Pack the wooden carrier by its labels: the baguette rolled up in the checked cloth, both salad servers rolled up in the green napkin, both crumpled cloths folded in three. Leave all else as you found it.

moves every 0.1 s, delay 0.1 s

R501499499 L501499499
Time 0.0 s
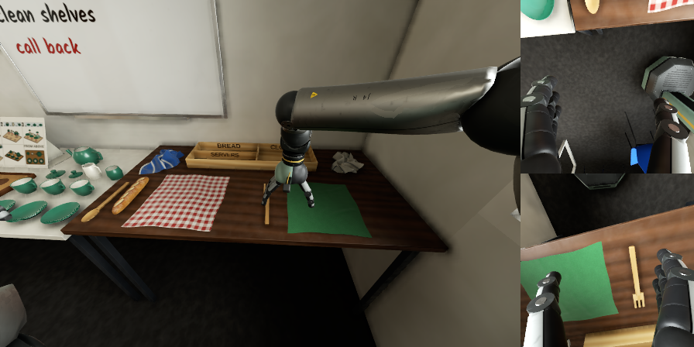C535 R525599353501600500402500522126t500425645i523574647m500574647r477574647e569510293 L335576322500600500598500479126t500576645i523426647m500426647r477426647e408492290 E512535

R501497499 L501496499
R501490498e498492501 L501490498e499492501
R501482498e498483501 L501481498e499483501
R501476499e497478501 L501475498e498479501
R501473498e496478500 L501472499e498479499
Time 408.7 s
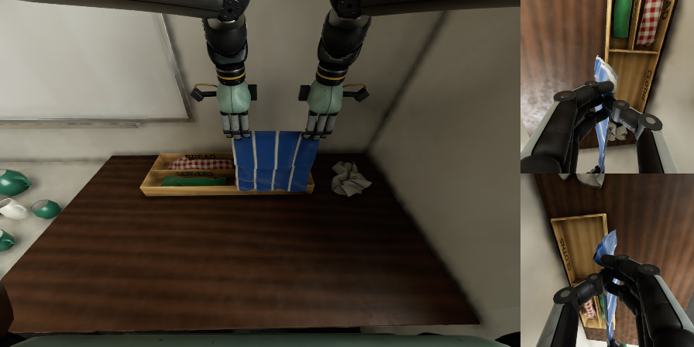C546 R539568356500599514500514401000t500497643i523500643m500513648r477504645e588491288 L487568357500599514500486599000t500504642i523499643m500487648r477497645e432490293 E500546

R500499499 L499499499
hold
hold
hold
hold
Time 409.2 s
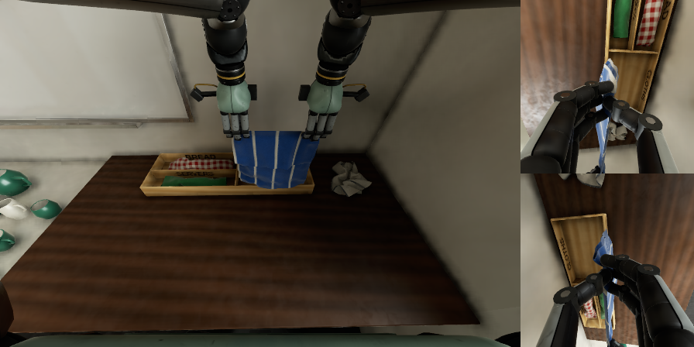C546 R539568356500599514500514401000t500497643i523500643m500513648r477504645e588491288 L487568357500599514500486599000t500504642i523499643m500487648r477497645e432490293 E500546

hold
hold
hold
hold
hold
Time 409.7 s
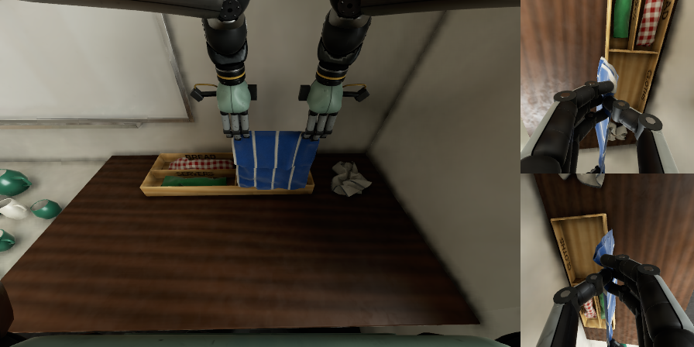C546 R539568356500599514500514401000t500497643i523500643m500513648r477504645e588491288 L487568357500599514500486599000t500504642i523499643m500487648r477497645e432490293 E500546

hold
hold
hold
hold
hold
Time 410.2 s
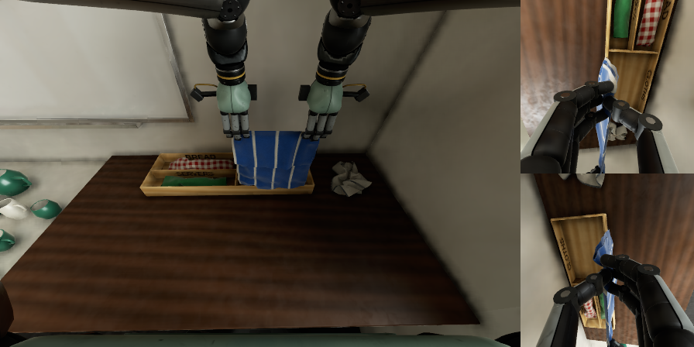C546 R539568356500599514500514401000t500497643i523500643m500513648r477504645e588491288 L487568357500599514500486599000t500504642i523499643m500487648r477497645e432490293 E500546

hold
hold
hold
hold
hold
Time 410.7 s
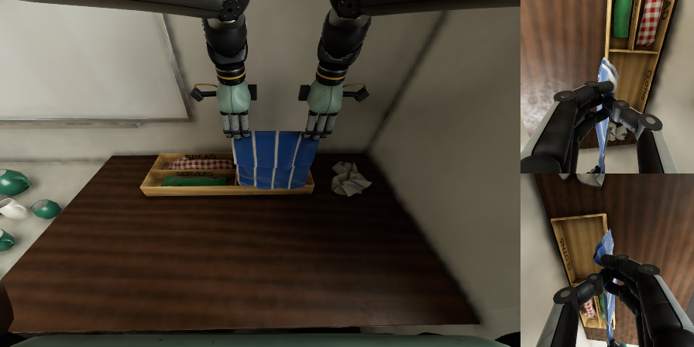C546 R539568356500599514500514401000t500497643i523500643m500513648r477504645e588491288 L487568357500599514500486599000t500504642i523499643m500487648r477497645e432490293 E500546

hold
R500499500 L499500500
R503500506 L502501505
R505501513501500500500 L504502511501500500500
R506503517 L505503515
R506504516502499500500 L505504515502499500500
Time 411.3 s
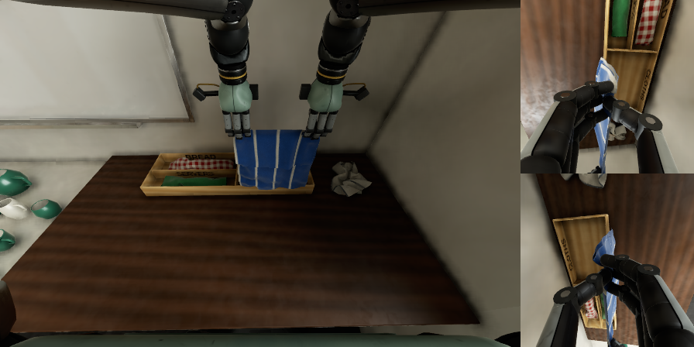C546 R540568359500599514500514401000t500497643i523500643m500513648r477504645e587491290 L488569360500599514500486599000t500504642i523499643m500487648r477497645e434491295 E500546

R506505514 L505504513
R505505512502500500500 L503504511502500500500
R503505511 L502505510502500500500
R502506510501500500500 L501506509
R501507508502500500500 L499507508502499500500
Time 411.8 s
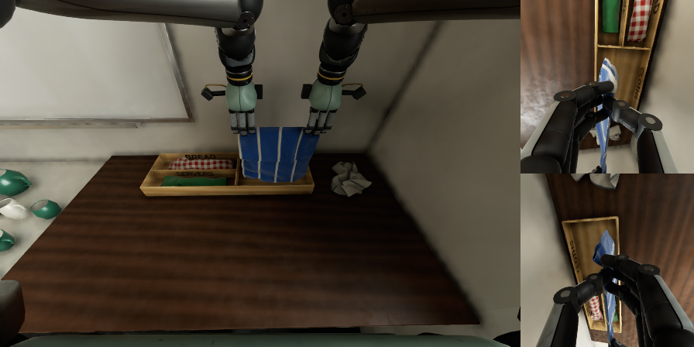C546 R543571367500599517501517401000t500497643i523500643m500513648r477504645e585494293 L491571367500599517500483599000t500504642i523499643m500487648r477497645e439494298 E500546

R500508506 L499509506
R499510504502500500500 L499510504502500500500
R500512504 L499512504
R500513504502500500500 L498513504502500500500
R500514504 L498514504
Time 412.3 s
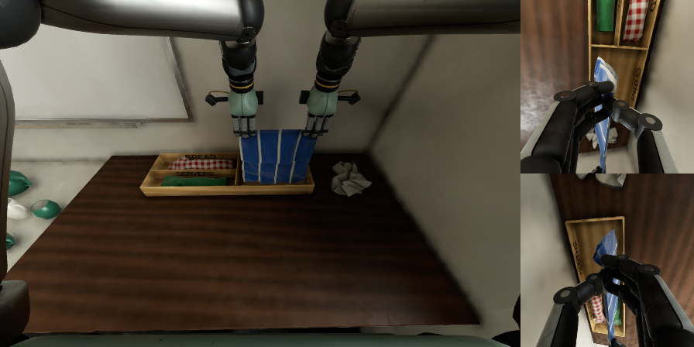C546 R543576371500598519501519402000t500497643i523500643m500513648r477504645e586497295 L491577371500598519499481598000t500504642i523499643m500487648r477497645e440497300 E500546

R500514504501500500500 L499513504502500500500
R500513504502500500500 L499513504
R500512504 L499512504502500500500
R500511505502500500500 L499510505
R500509506502500500500 L498509506502500500500
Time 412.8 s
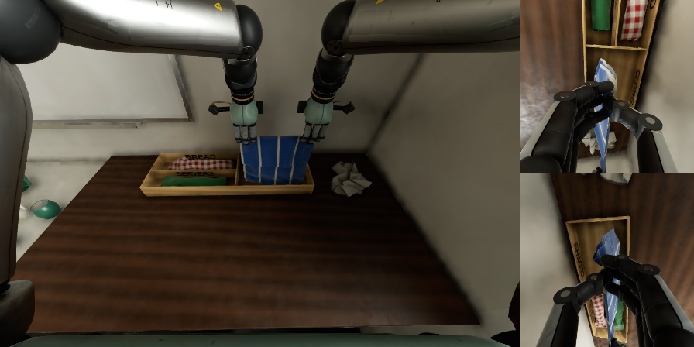C546 R543584375500598522501522402000t500497643i523500643m500513648r477504645e587501298 L491585374500598522499478598000t500504642i523499643m500487648r477497645e439501304 E500546

R500508507502500500500 L498507508
R499507509502500500500e497510509 L498506510502499500500
R500505511502500500500e497512510 L499506511502499500500
R500505512502500500500 L499505511502500500500
R500505512502500500500 L499505512503500500500
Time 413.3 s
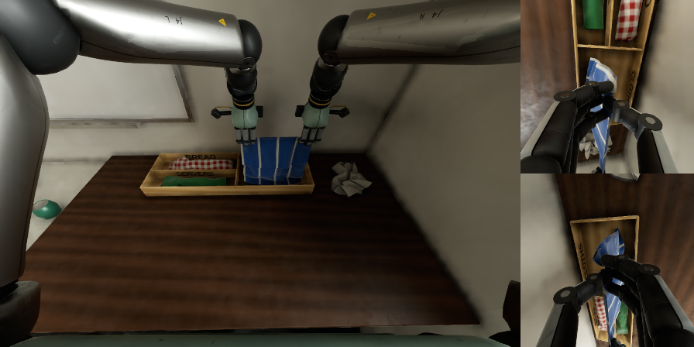C546 R543588379500597525501525403000t500497643i523500643m500513648r477504645e586504301 L491588379499597524499476597000t500504642i523499643m500487648r477497645e440504306 E500546

R499505512502500500500 L498505512
R499505512502500500500 L498505513502500500500
R500506513503500500500 L498505513502500500500
R500507513 L499506513503500500500
R500507512503500500500 L499507512503500500500
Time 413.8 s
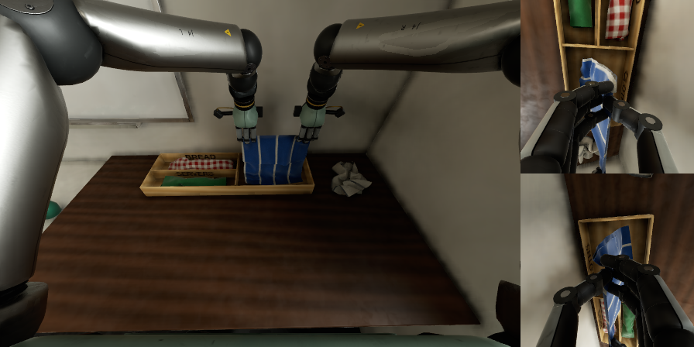C546 R543591387500596528501528404000t500497643i523500643m500513648r477504645e584508304 L491592386499596528499472596000t500504642i523499643m500487648r477497645e443507308 E500546

R500507512503500500500 L499508512503500500500
R500508512503500500500 L498508512503500500500
R500509512503500500500 L498509512503500500500e503515508
R500509512504500500500e498517510 L498509513504500500500
R500510513 L498510513504500500500
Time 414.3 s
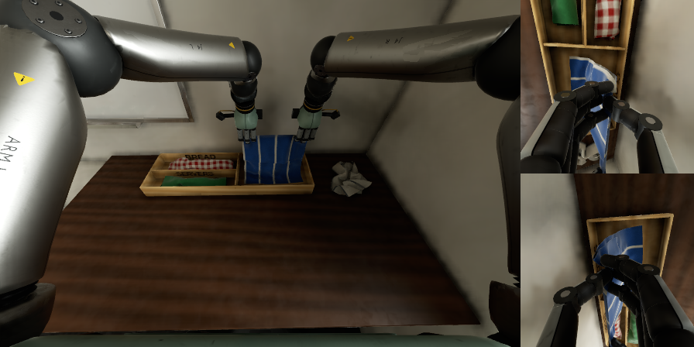C546 R543597395500594533501533406000t500497643i523500643m500513648r477504645e582514308 L491597394500594533499467594000t500504642i523499643m500487648r477497645e445513311 E500546

R500511512503501500500 L499510512503500500500
R500510512504501500500 L499510512503500500500
R500511512504500500500 L498510512503500500500
R500511513503500500500 L498511513504500500500e503520509
R500512513503500500500 L498512513504500500500
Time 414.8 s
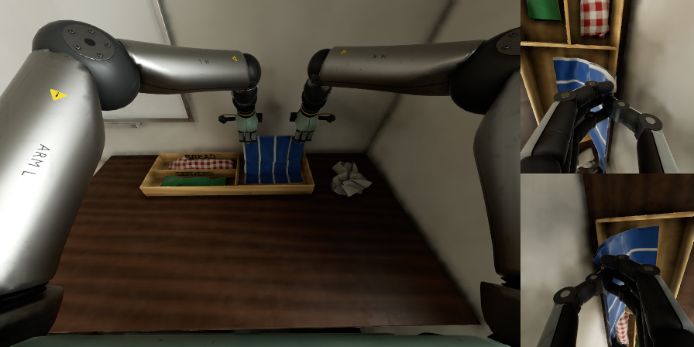C546 R543602401500593538501538407000t500497643i523500643m500513648r477504645e581518311 L491602400500593537500463593000t500504642i523499643m500487648r477497645e447518313 E500546

R499513514503500500500 L498513514503499500500
R500513513503500500500 L498513514503500500500
R500513513504500500500 L499513513504500500500
R500513513504500500500 L499513512504500500500e505522506
R500513513503500500500 L498513513503500500500e507525506
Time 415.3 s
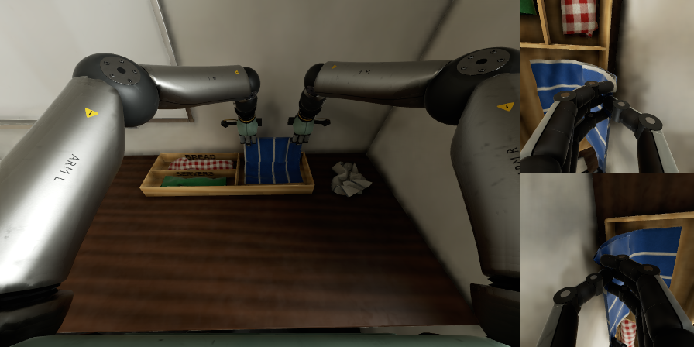C546 R542609409500591543501543409000t500497643i523500643m500513648r477504645e577524314 L491610408499590543499457590000t500504642i523499643m500487648r477497645e449526316 E500546

R500514513503500500500 L497514513503500500500
R500514513504500500500 L498513513503500500500
R501509507 L499508507
L499502501
hold
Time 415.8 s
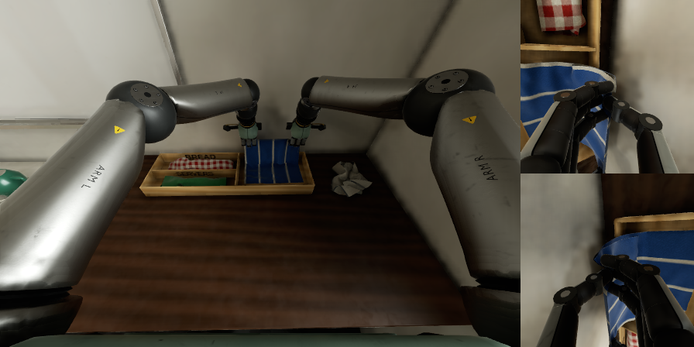C546 R542616416500588547501547412000t500497643i523500643m500513648r477504645e574530316 L491616415500589546500454589000t500504642i523499643m500487648r477497645e452535318 E500546

R500498498
hold
hold
hold
hold
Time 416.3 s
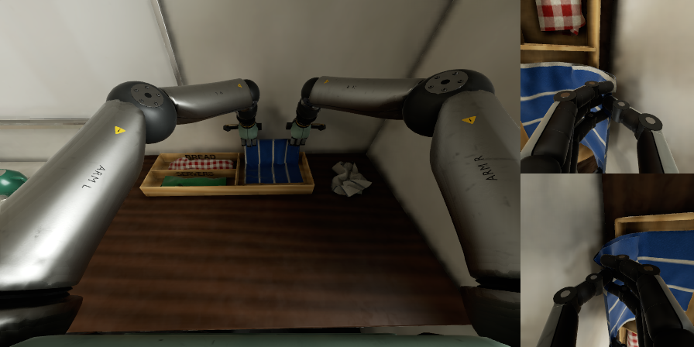C546 R542616416500588547501547412000t500497643i523500643m500513648r477504645e574531316 L491616415500588547500453588000t500504642i523499643m500487648r477497645e452535318 E500546

hold
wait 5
R501500494 L499500493
R501501490499500500500 L499501487
R500502488 L499502485
R500503488 L498502485499499500500
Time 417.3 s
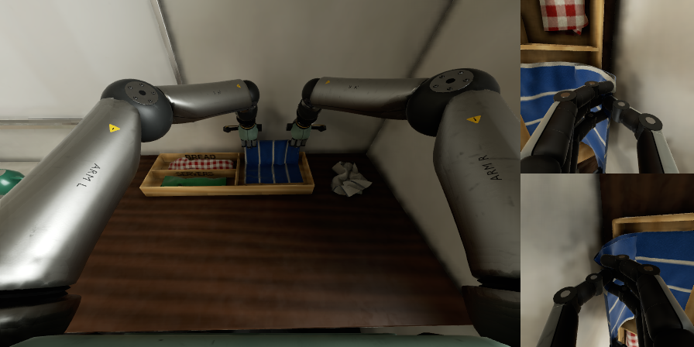C546 R543617414500588547501547412000t500497643i523500643m500513648r477504645e576530316 L491617413500588547500453588000t500504642i523499643m500487648r477497645e450534318 E500546

R500504488499500500500 L499503486
R501504488 L499504487499500500500
R500504488499500500500 L499505487
R500505488499500500500 L499506487499500500500
R500507488499500500500 L499507487498500500500
